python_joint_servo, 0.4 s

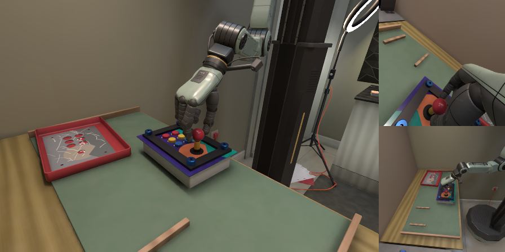R joints -46 8 92 -13 -66 21, 483 385 924, 0 -1 -100, 89 45 0, 24, tips 19 26 149, 20 86 150, 8 53 90, -13 49 80. Torso joints 813. Base. Camera 648 860 1166, -26 -87 -41, -96 27 3
arm.servo_j([-0.806, 0.139, 1.612, -0.226, -1.150, 0.367])
arm.gripper.move(0.024)
arm.move_thumb(0.019, 0.026, 0.149)
arm.move_index(0.020, 0.086, 0.150)
arm.move_middle(0.008, 0.053, 0.090)
arm.move_ring(-0.013, 0.049, 0.080)
torso.move(0.813)
base.move(0.000, 0.000, 0.000)

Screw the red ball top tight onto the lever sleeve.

arm.servo_j([-0.678, 0.152, 1.594, 0.154, -1.121, -0.255])
arm.gripper.move(0.023)
arm.move_ring(-0.013, 0.049, 0.079)
